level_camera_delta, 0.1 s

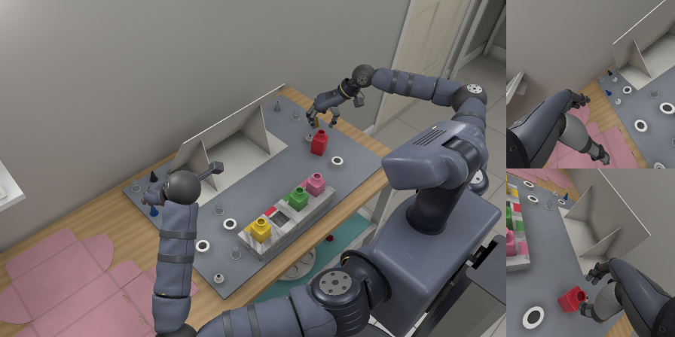R 245 975 1097, 0 100 0, -100 0 8, 42, tips 15 18 124, 24 75 125, 6 75 125, -10 40 66, -22 39 59. L -197 856 634, 0 100 0, 67 0 -74, 96, tips 15 12 123, 21 -106 124, 4 -106 125, -13 -107 122, -28 -104 102. Base. Camera 1985, 0 74 67, 100 -1 0

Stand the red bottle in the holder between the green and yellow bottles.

R502512504501501500500t499499500i500500500m500499500r500500499l501500500 L500500500 B500500500
